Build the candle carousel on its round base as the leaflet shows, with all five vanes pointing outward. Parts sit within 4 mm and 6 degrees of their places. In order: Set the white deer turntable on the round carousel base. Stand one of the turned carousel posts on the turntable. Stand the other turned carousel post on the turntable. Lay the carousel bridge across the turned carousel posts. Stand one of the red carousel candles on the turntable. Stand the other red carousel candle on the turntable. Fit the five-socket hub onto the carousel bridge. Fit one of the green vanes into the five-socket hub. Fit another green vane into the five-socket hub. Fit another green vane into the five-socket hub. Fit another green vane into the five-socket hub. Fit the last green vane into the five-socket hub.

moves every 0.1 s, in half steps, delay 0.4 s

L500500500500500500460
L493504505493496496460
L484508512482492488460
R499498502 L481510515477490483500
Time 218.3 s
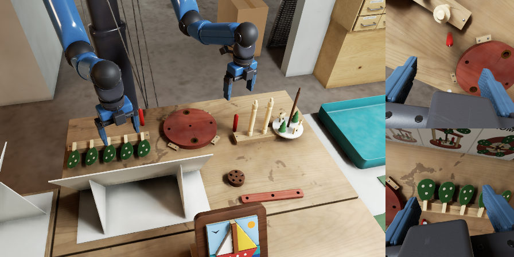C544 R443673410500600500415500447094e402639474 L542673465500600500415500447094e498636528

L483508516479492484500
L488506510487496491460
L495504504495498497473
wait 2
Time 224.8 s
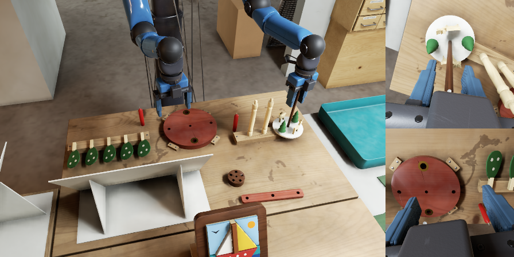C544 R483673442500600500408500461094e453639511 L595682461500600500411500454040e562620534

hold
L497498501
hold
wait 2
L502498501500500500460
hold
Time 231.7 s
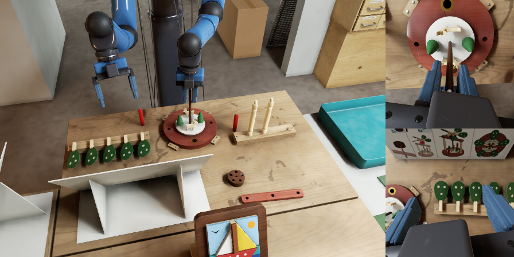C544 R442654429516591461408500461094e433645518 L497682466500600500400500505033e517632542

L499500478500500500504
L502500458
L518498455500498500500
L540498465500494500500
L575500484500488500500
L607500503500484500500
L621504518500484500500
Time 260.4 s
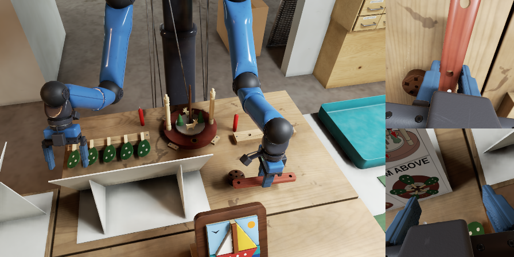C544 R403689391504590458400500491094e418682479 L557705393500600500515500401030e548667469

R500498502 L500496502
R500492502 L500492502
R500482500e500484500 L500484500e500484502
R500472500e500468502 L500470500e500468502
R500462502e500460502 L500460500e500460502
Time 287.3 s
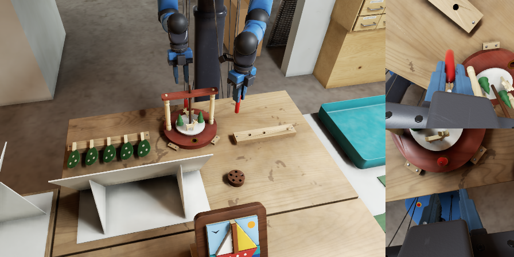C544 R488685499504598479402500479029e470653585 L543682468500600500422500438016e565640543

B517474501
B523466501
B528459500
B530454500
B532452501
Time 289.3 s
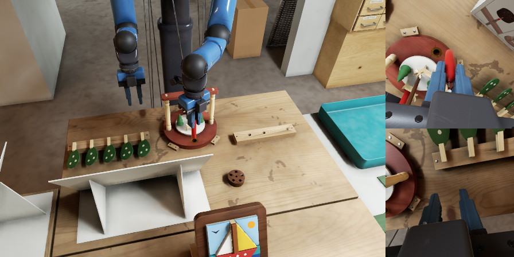C544 R445684464504598479402500478029e427653549 L501682434500600500422500438016e522640508

L507540540500448500500
L505542538500448500500
L503536530500456500500
L501526522500468500500
L500516514500478500500
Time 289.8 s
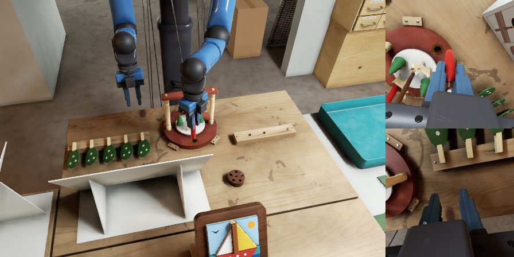C544 R445685463505598479402500478029e427653549 L501689440500600500444500417016e523644515

L500508508
L502502504500498500500
hold
L500498500
hold
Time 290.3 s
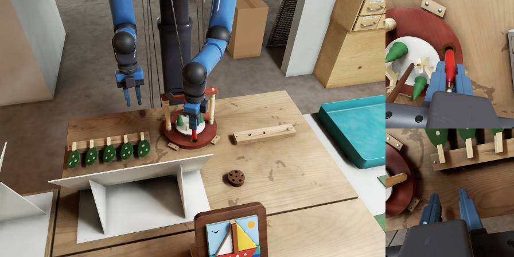C544 R444685463505598480402500478029e427653549 L501696445500600500469500405016e525646520

L500504500
L500508500
L500510500
L500508500
L500508500
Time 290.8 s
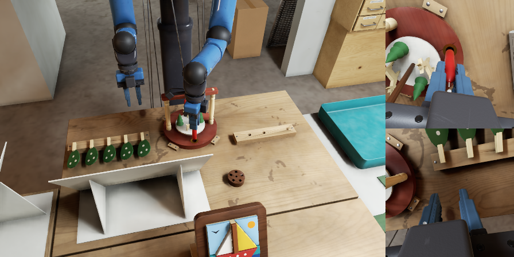C544 R444685463505598479402500478029e427653549 L501696445500600500469500405016e525647521

L500508500
L500506500
L500506500
L500510502
L500510500
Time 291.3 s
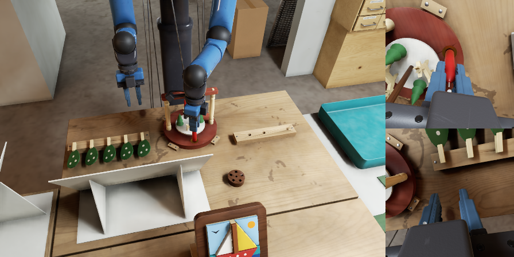C544 R445685463505598479402500478029e427653549 L501699445500600500469500405016e525647521

L500510500
L500510500
L500510500
L500508500
L500504500
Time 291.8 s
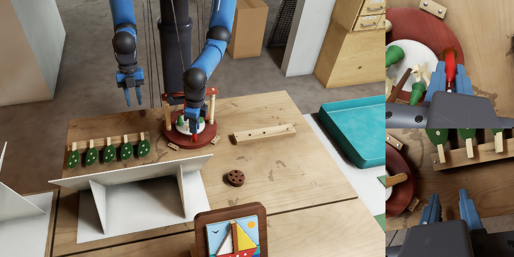C544 R444685463505598479402500478029e427653549 L501701445500600500469500405016e525647521

hold
hold
L500500500500500500514
hold
hold
hold
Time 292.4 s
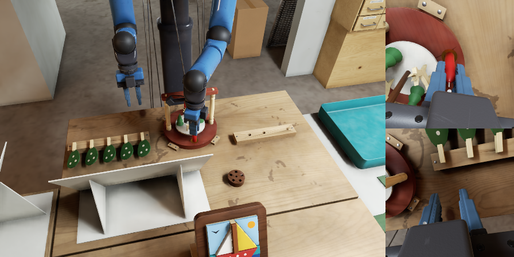C544 R444685463505598479402500478029e427653549 L501703445500600500469500405016e525647521

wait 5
L500500502
hold
hold
hold
L522500495
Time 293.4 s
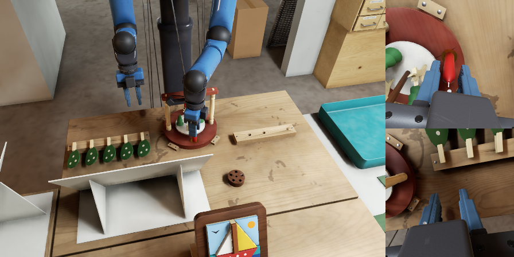C544 R444685463505598479402500478029e427653549 L501703445500600500469500405030e525647521

L546500483498502498500
L565500466496518494500
L577500448494538486500
L578498432489554480500
L572498424485566478500
L564498424481572479500
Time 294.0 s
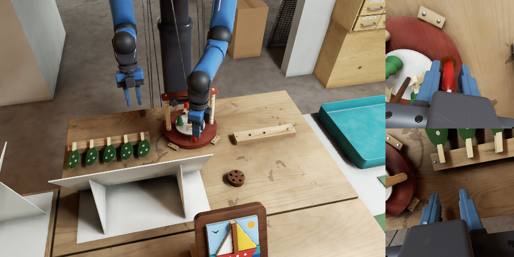C544 R444685463505598479402500478029e427653549 L508703442501600499466500406030e527646519

L558498423476572481500
L550496429474568483500
L544496437476560487500
L531498453482544494500
L519496468488528498500
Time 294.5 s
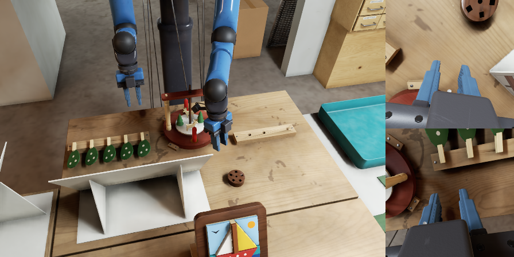C544 R444685463505598480402500478029e427653549 L528704423514597481420500440030e531644513

L508498484492514498500
hold
hold
hold
L498508498500500500540
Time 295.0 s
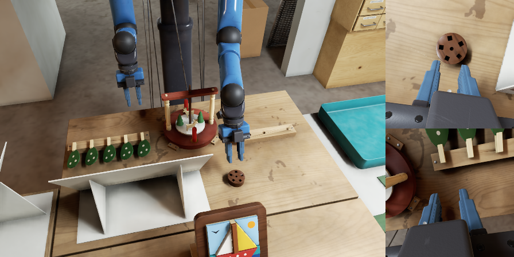C544 R445685463505598479402500478029e427653549 L537703410509592462403500478030e534644512

L498516494500500500540
L498520490500500500540
L500520490500500500540
L500518490500500500540
L500518490500500500540
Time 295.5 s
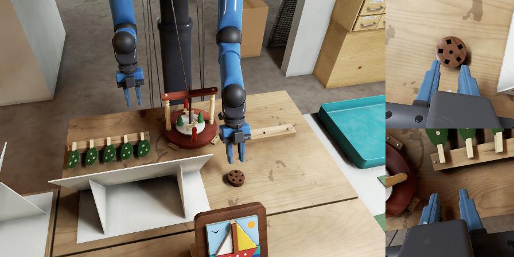C544 R444685463505598479402500478029e427653549 L537704410509591460402500479030e534644513

L502518490
L502520490
L502524486
L504528484
L504528482
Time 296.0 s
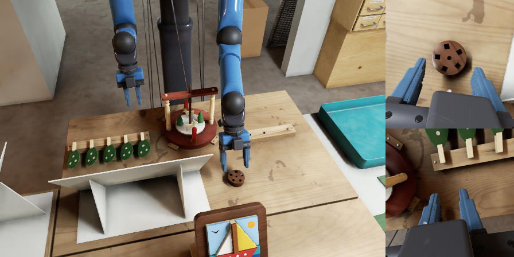C544 R444685463505598479402500478029e427653549 L537710406509591460402500479082e534641508

L502524486
L502512492
hold
hold
hold
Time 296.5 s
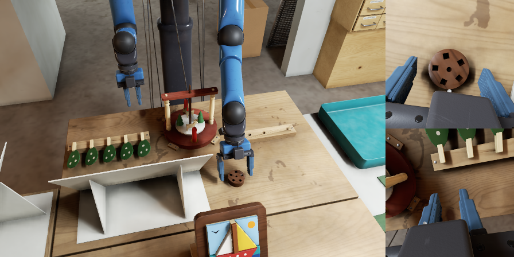C544 R444685463505598479402500478029e427653549 L538717402509591460402500479094e534636500

L500500502500500500460
L500500500500500500460
L498500500500500500460
hold
L500500502500500500460
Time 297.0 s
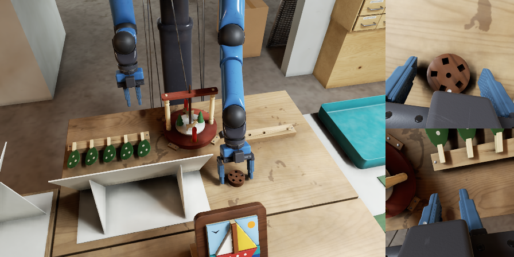C544 R444685463505598479402500478029e427653549 L538718401509591460402500479094e534635499

L500498500500500500460
L500500500500500500490
L500500500500500500490
L500500500500500500490
hold
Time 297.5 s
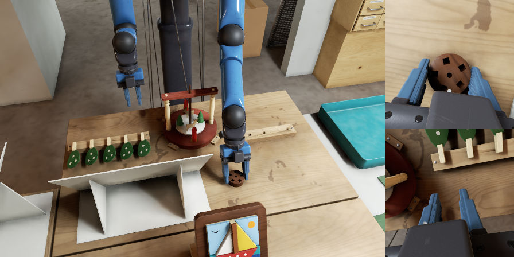C544 R444685463505598479402500478029e427653549 L538718401509591460402500479059e534635499

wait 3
L502470502
L504438506500502500500
L508414518500506500500
L513400530500510500500
L517390538502512500500
L519384543502514500500
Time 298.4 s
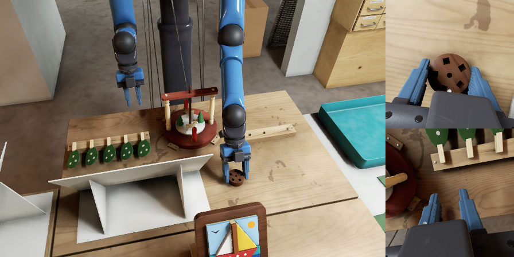C544 R444685463505598480402500478029e427653549 L538714402508591460402500479059e534638503

L517390542500516500500
L517400540500516500500
L513424532502512500500
L509448520502506500500
L506472510500504500500
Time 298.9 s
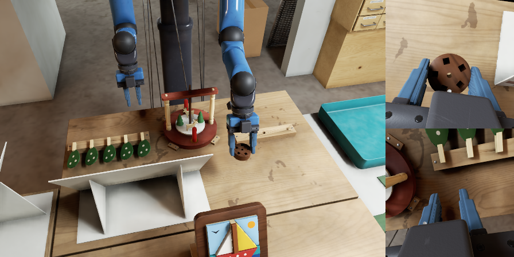C544 R444685463505598479402500478029e427653549 L542685411504591459400500490059e537645515

L502490502
hold
hold
hold
B498498500
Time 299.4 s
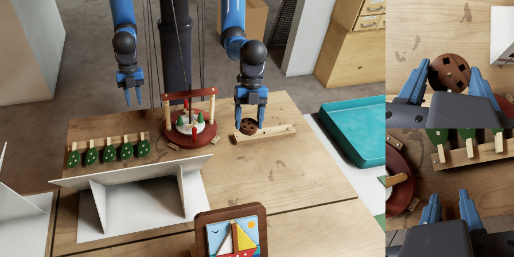C544 R444685463505598479402500478029e427653549 L545670418500591459400500498059e538645516

B494492500
B489484500
B485477500
L490492506500500498500 B481471500
L492494504 B478466500
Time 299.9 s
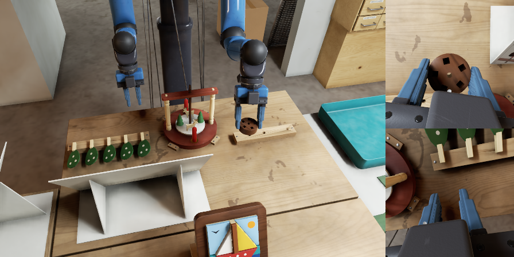C544 R444685463504598480402500478029e426653550 L544670418500591459400500499059e538645516

B476463499
B475462499
B474461500
B474462500
B476464500
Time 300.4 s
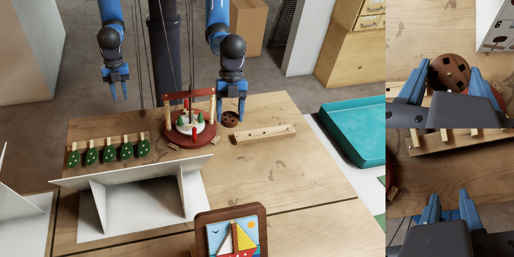C544 R427685472505598479402500478029e412653557 L528670426501591459400500499059e524645523

B479467500
B482472500
B485478499
B489484500
B494491500
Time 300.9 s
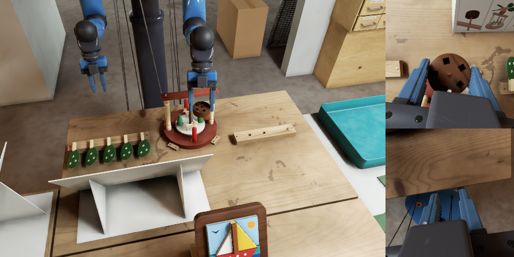C544 R405685484505598479402500479029e389653569 L505669439501591459400500499059e501645535

hold
hold
hold
hold
hold
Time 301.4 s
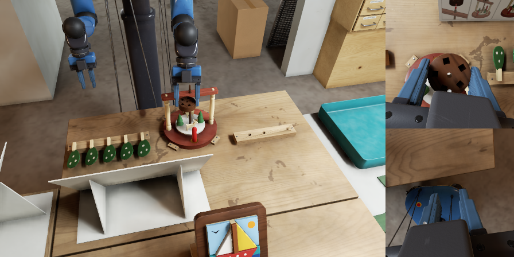C544 R395685490505598479402500479029e378653576 L495669444501591459400500499059e489645542

hold
hold
hold
L502500500
hold
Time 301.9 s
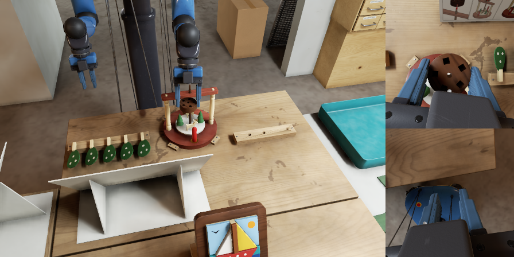C544 R395685489505598479402500479029e378653576 L495670443501591459400500499059e489645541

L504492506500504500500
L512474520500510500500
L519458538500516500500
L525452555500520500500
L523460559500520500500
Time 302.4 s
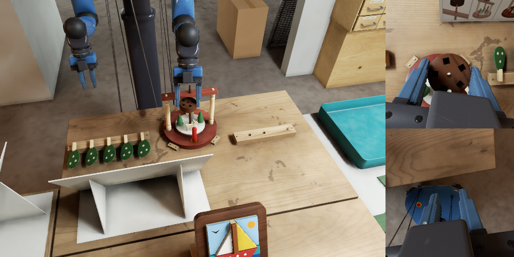C544 R396685489504598480402500479029e378653576 L496670443500591460400500499059e489645542

L513478548502516500500
L505492532502510500500
hold
L498500502
hold
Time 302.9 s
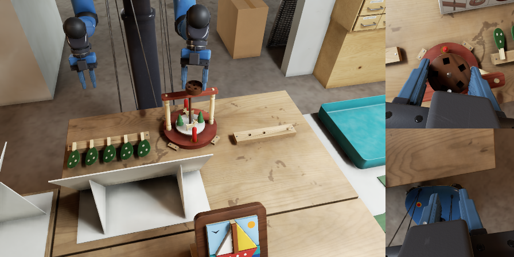C544 R395685490505598479402500479029e378653576 L501659456494591459401500515059e492647546

hold
hold
hold
L498500504
L496500506
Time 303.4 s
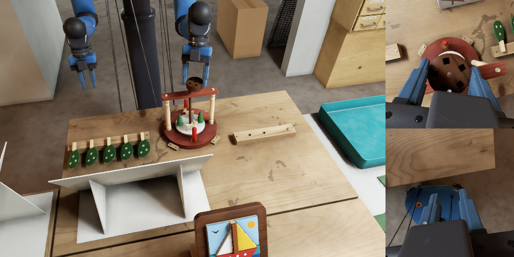C544 R395685489505598479402500479029e378653576 L501659458493591460402500518059e492648548

L494502508
L492502510
L494502510
L494502510
L494502508
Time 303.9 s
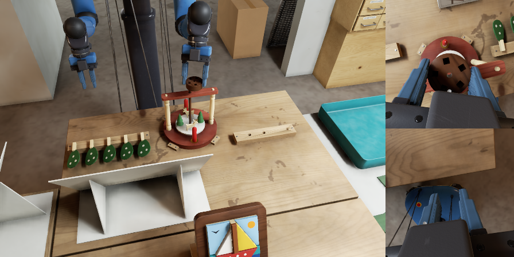C544 R395685489505598479402500479029e378653576 L500659460493591460402500518059e492648549

L494502508500498500500
L494502510
L494502510
L494500508
L494502508
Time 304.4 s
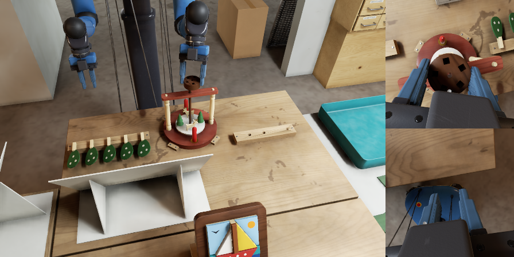C544 R395685489505598479402500479029e378653576 L499660462493591460402500518059e491649551

L496504506
L498506504
L498506502
L500506502
L500508500
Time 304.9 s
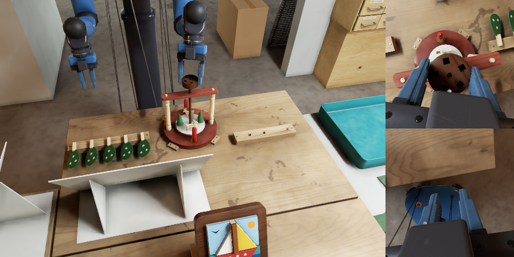C544 R395685489505598479402500479029e378653576 L497661464493591460401500517059e490650554

L500510500
L500510500
L500510500
L500510502
L500510502
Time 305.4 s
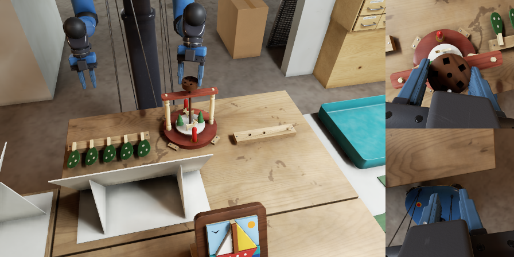C544 R395685489505598479402500479029e378653576 L497663464493591460402500517059e490650555

L500510500
L500510500
hold
L500500500
L500500500
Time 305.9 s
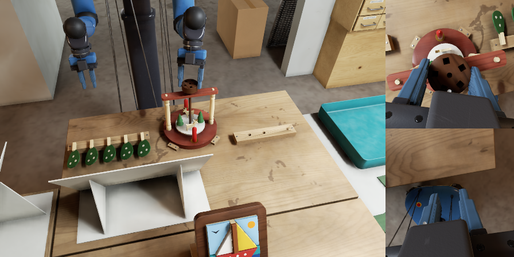C544 R395685489505598479402500479029e378653576 L497666464493591460402500517059e490650557

hold
hold
hold
hold
L500500500500500500519
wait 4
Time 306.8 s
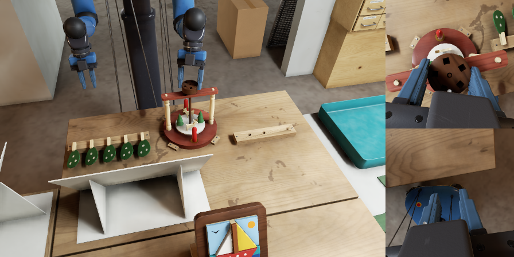C544 R395685489505598479402500479029e378653576 L497666464493591460402500517059e490651557

hold
hold
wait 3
L498498500
hold
hold
